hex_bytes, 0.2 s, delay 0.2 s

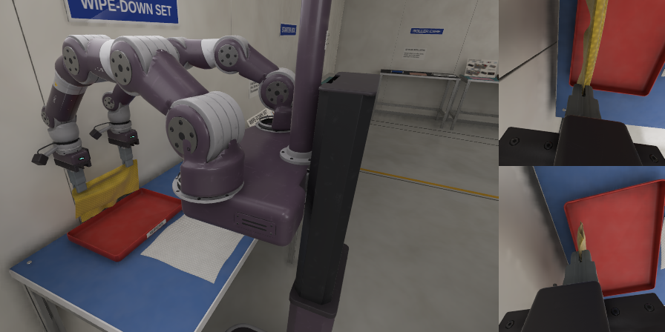R -427 436 896, 0 100 0, 89 0 -45, 2. L -506 439 727, -1 100 1, 89 1 -46, 3. Base. Camera 608, 1 44 90, 100 -2 0

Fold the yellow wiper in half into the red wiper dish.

8128037FF800800800FFF8118027FC800800800F087FE7F9800
